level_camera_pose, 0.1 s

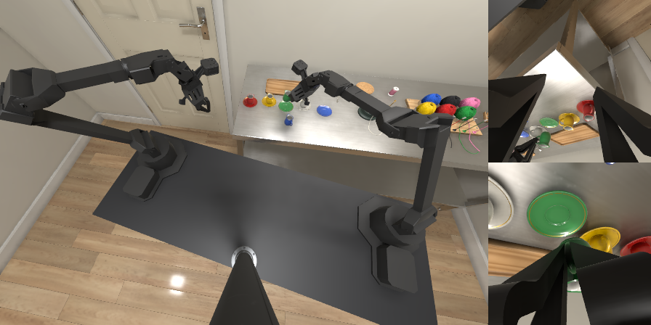R 232 572 616, -29 86 41, -81 0 -58, 4. L -144 468 466, 30 94 15, -45 0 89, 42. Camera 665, 0 90 43, 100 0 0
R558643404471586541419500442004 L464617366530594515455500589042

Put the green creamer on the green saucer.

R561647406471586541419500442000
